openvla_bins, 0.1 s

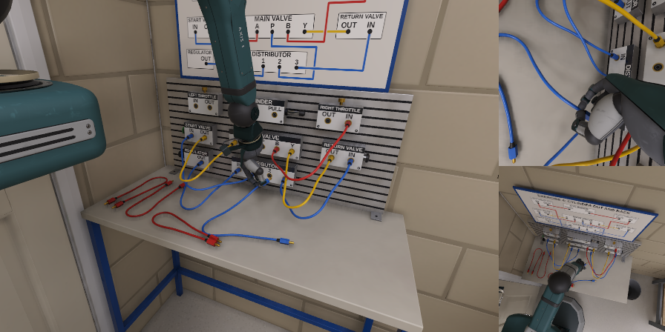R 37 63 777, 47 88 8, -28 6 96, 0, tips 18 38 106, 20 54 108, 7 45 63. Camera 466, 2 -92 -39

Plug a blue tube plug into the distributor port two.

129 129 132 122 116 121 0 128 128 128 128 128 128 128 128 128
